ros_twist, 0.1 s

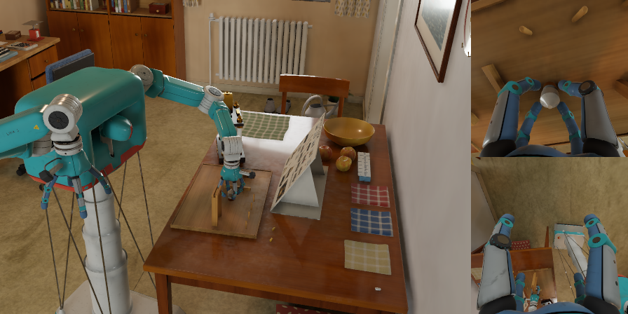R 360 -483 1209, -1 0 -100, -76 65 1, 126, tips 0 -73 123, 72 0 123, 0 72 123, -72 0 123. L 433 273 792, -1 0 -100, 68 -74 -1, 41, tips 0 27 123, 27 0 123, 0 -27 123, -27 0 123. Base. Camera 1064 -1227 1847, -33 81 -48, 92 39 2

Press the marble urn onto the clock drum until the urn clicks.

right_twist: {linear: {x: 0.000, y: 0.000, z: 0.000}, angular: {x: 0.00, y: 0.00, z: 0.00}}
right_gripper: {position: 0.126}
right_thumb: {thumb_x: 0.000, thumb_y: 0.000, thumb_z: 0.000}
right_index: {index_x: 0.000, index_y: 0.000, index_z: 0.000}
right_middle: {middle_x: 0.000, middle_y: 0.000, middle_z: 0.000}
right_ring: {ring_x: 0.000, ring_y: 0.000, ring_z: 0.000}
left_twist: {linear: {x: 0.000, y: 0.000, z: 0.000}, angular: {x: 0.00, y: 0.00, z: 0.00}}
left_gripper: {position: 0.024}
left_thumb: {thumb_x: 0.000, thumb_y: -0.080, thumb_z: 0.000}
left_index: {index_x: -0.080, index_y: 0.000, index_z: 0.000}
left_middle: {middle_x: 0.000, middle_y: 0.070, middle_z: 0.000}
left_ring: {ring_x: 0.080, ring_y: 0.000, ring_z: 0.000}
cmd_vel: {linear: {x: 0.000, y: 0.000}, angular: {z: 0.00}}
